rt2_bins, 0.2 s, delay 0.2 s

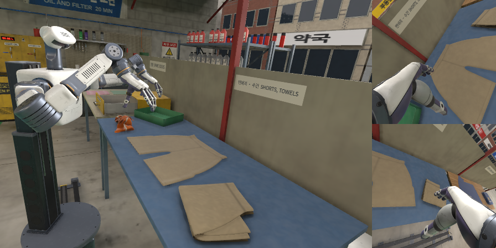R 550 -260 366, 0 0 -100, 100 0 0, 96, tips 15 -12 123, 21 106 124, 4 106 125, -13 107 122, -28 104 102. L 509 222 328, 0 0 -100, -100 0 0, 96, tips 15 12 123, 21 -106 124, 4 -106 125, -13 -107 122, -28 -104 102. Base. Camera 750 -1120 580, 0 95 -30, 100 3 8

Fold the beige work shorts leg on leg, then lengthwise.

0 124 140 121 128 128 132 58 128 132 129 128 123 128 128 125 128 128 126 128 128 127 129 137 132 125 128 128 132 57 128 124 129 128 133 128 128 131 128 128 131 128 128 129 129 128 128 128
